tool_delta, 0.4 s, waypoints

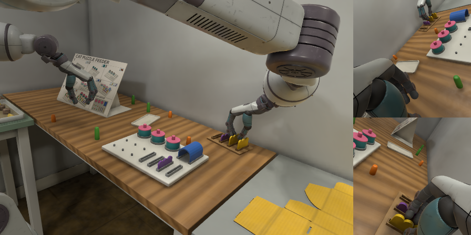R 290 418 958, -5 100 5, -66 -7 75, 18, tips 22 39 153, 33 77 155, 9 77 154. L -390 338 1031, 0 100 1, -94 0 -34, 30, tips 22 -33 153, 34 -83 155, 9 -84 154. Base. Camera 473, 3 35 94, 100 -8 0

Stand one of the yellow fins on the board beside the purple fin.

R499499500501499500497t500502500i500496500m500497500 L500500500500500500499t500500500i500500501m500500500 B500500500
